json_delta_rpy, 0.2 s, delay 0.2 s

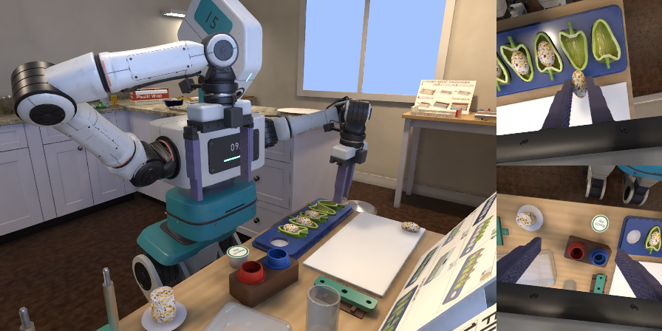R 310 -208 231, 0 0 -100, 0 100 0, 128. L 367 218 84, -11 1 -99, 2 100 0, 24. Base. Camera 777 -646 466, -64 71 -29, 74 67 -1

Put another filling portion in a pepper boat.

{"left": {"position": {"x": -9.7, "y": 0.2, "z": -5.0}, "rotation": {"roll": 0.1, "pitch": 0.3, "yaw": 0.3}, "grip": 0.17}}
